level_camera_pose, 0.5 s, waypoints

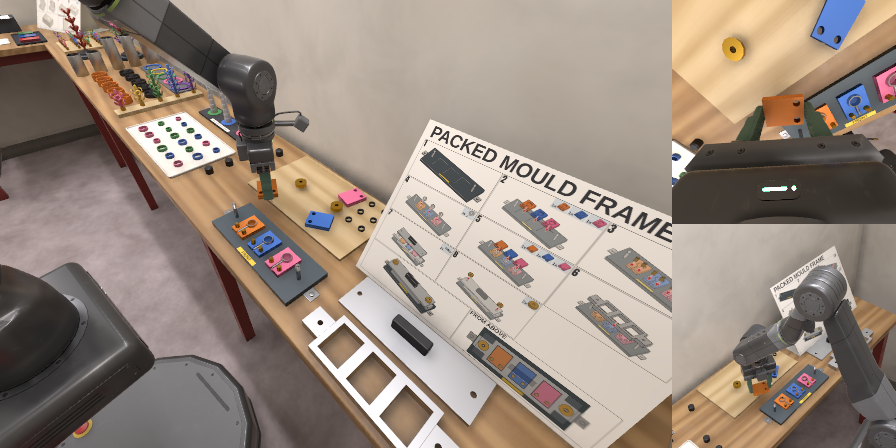R -146 412 548, 0 100 0, 23 0 -97, 56. Camera 482, 1 69 72, 100 -2 0
R463603387500600500523500403056

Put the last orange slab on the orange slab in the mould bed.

R457604373500600500451500413053
